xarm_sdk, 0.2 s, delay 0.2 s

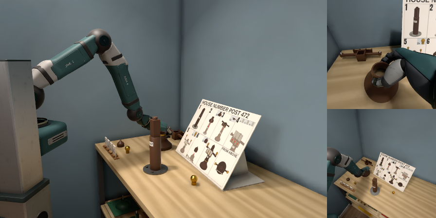R 553 -381 889, 64 10 -76, 15 -99 0, 51, tips 15 16 124, 21 80 125, 4 83 125. Base. Camera -691 -610 1278, 97 16 -19, 17 -99 0
arm.set_servo_cartesian([553.3, -380.9, 888.5, -179.7, -40.1, 8.2])
arm.set_gripper_position(447)
arm.move_thumb(15.4, 16.1, 124.2)
arm.move_index(21.2, 79.8, 125.3)
arm.move_middle(3.8, 83.3, 125.0)
base.move(0.0, 0.0, 0.0)

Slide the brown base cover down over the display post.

arm.set_servo_cartesian([525.5, -383.1, 948.6, -179.7, -40.0, 6.4])
arm.set_gripper_position(194)
arm.move_thumb(16.4, 35.0, 121.1)
arm.move_index(20.4, 67.7, 123.5)
arm.move_middle(4.4, 74.9, 124.0)
